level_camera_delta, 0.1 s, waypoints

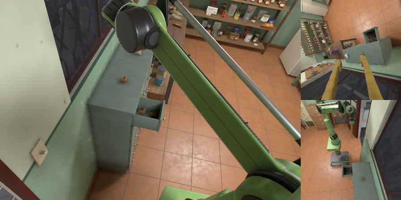R 0 436 708, 21 73 66, -21 69 -69, 62. Camera 1151, 9 74 67, 99 -12 0

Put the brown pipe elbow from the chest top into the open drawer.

R491521529497520531500
